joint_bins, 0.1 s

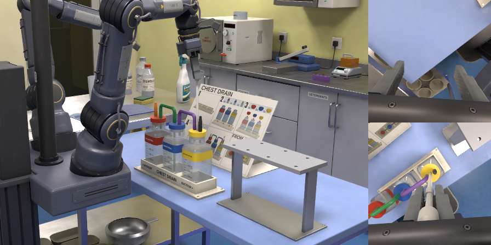R joints -7 -1 12 97 -27 84 50, 384 -233 1241, 16 -9 -98, -50 -87 0, 16. L joints 8 5 14 105 -22 73 -34, 381 254 1142, 0 -1 -100, -72 -69 1, 74. Torso joints 589. Base. Camera -694 -1498 1534, 61 75 -26, 78 -63 1

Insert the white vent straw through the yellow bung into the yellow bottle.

128 128 128 129 128 127 128 16 128 128 128 128 128 128 128 172 128 128 128 128
